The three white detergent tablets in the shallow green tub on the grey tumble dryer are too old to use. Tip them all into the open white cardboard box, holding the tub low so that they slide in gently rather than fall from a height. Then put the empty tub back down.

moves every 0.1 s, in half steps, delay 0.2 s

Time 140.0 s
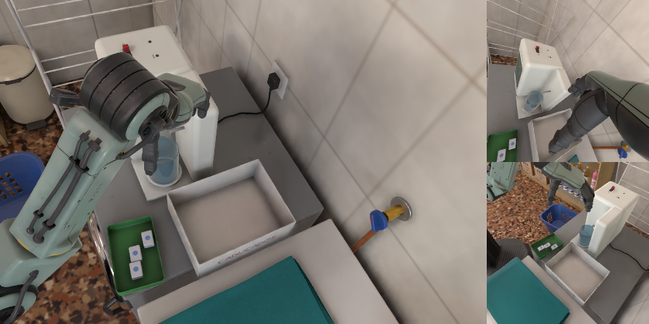C557 R484632347500600500530500595115t519487648i527625649m505626650r484626645e432637281

hold
Rt500498500i500503499m500501500
Rt500490496i500512494m500507496r500503498
Rt499481490i500521487m500517489r500512493
Rt502476484i500524481m500524482r500522485
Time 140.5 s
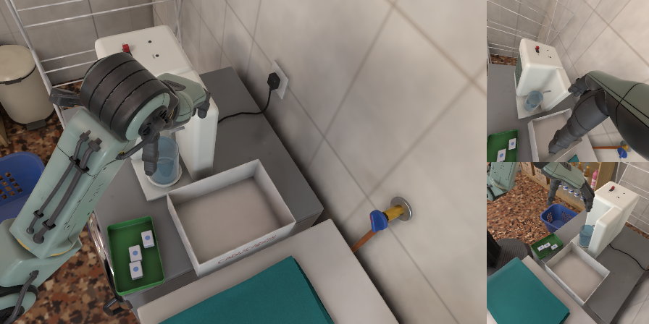C557 R484632347500600500530500595115t519486647i527627648m505626650r484626645e432637281

Rt501480484i500519482m500522482r500523483
Rt500488488i500510489r500513488
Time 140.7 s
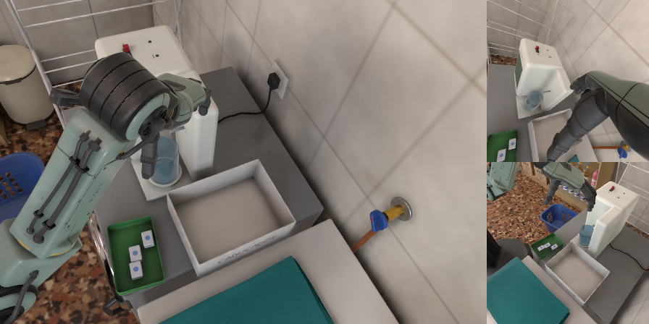C557 R484632347500600500530500595115t519472641i527641641m505638642r484634641e432637281

Rt496495494i500504495r500507493
Rt499498497r500505495
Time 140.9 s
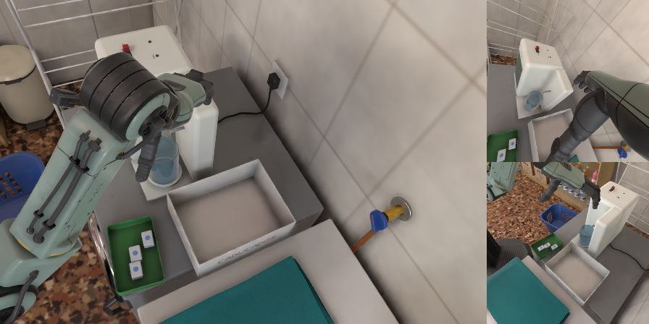C557 R484632347500600500530500595115t520459630i527653629m505653630r484650629e432637281

Rt500500499i500500501m500499500r500502499
R498504496501502503500t502504503i500496504m500496504r500495505
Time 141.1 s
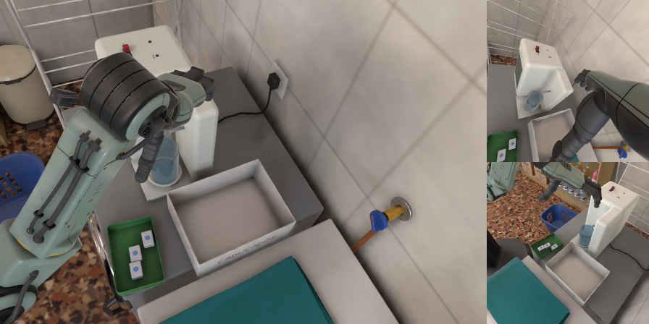C557 R484632347500600500530500595115t519457627i527654627m505655627r484652626e432637281

R495510490503504507500t501507507i500492507m500492507r500491509
R490522482506510513500t500510510i500490509m500490510r500489509
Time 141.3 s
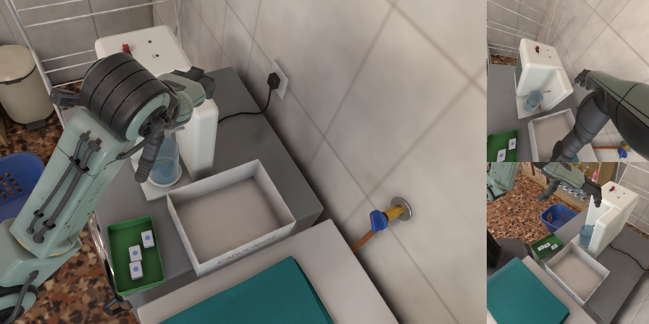C557 R484633347500600500531500595115t519457626i527655627m505655627r484655624e432637281

R486536474506516520500t500511509i500490509m500489509r500489509
R481548474504522524500t500512508i500489509m500489509r500489508
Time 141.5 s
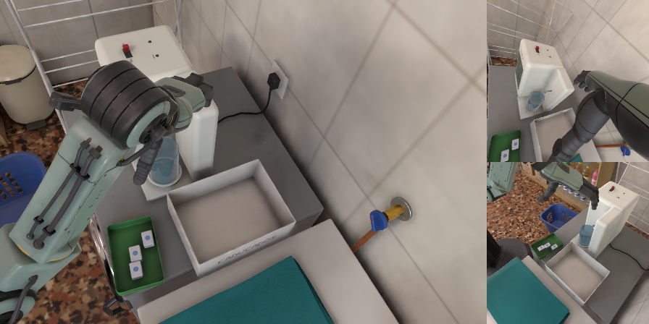C557 R483634345496600502533500594115t520462631i527649632m505650633r484648631e431638280

R478556479503526525500i500489508m500489508r500495504
R475564487498528522500t500505503i500494504m500495504r500495503
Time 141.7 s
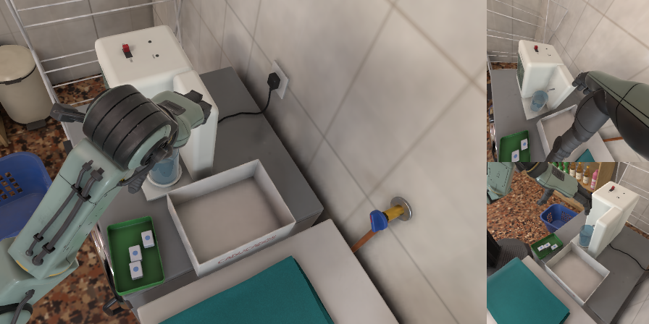C557 R481639342488599504540501592115t519469637i527643638m505642639r484641636e430642277

R475572494491528518500t500503502i500495503m500496503r500496502
R476576501487528513500t500502501m500498501r500497502
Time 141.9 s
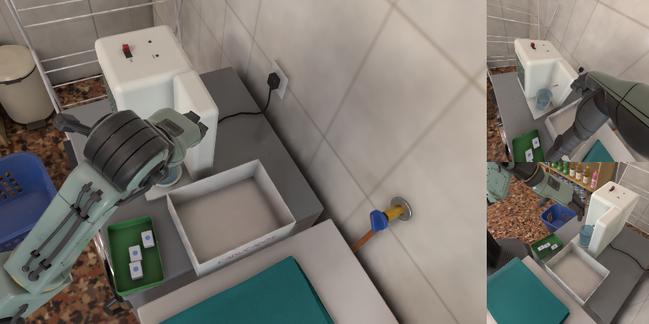C557 R478646340479598507549504587115t520475641i527636643m505636644r484637639e427646274

R475578506483530508500t500502501i500499501
R476578508479528503500t500502499i500495502m500497501
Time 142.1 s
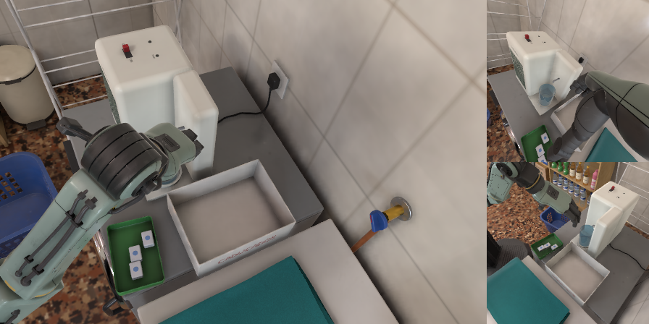C557 R475654340473596505558511581115t520477642i527634644m505634646r484634641e423650272

R477578509475526498500t500497498i500499500m500499500
R479572508474524493500t500501500i500499500m500499500
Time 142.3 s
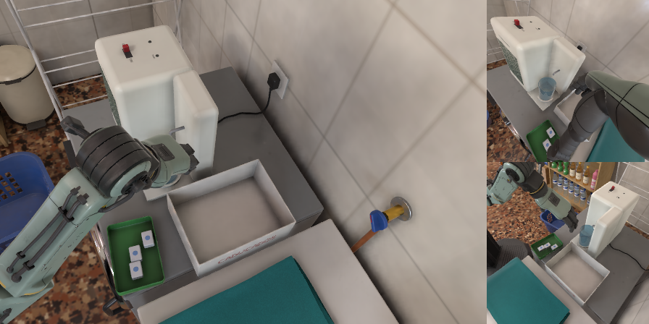C557 R472663341471596502566519572115t519478643i527633645m505633646r484634641e418653272

R478566505473520487500t500508503i500497501m500498500
R477560502473518483500t500514505i500493503m500496501
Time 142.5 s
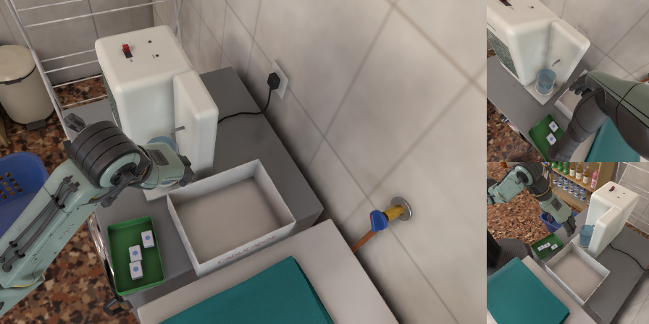C557 R470671341472596495573525563115t520477641i527631646m505632646r484634641e413655273

R478554500472516480500t500512504i500494502
R479548499473514478500t500494499i500505498m500503499
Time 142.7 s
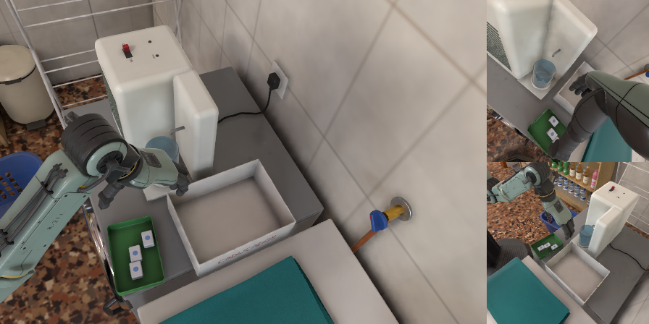C557 R468679341476596487579527554115t519483644i527629646m505631646r484634641e409657275

R479544499475512477500m500504499
R481542497476510475500
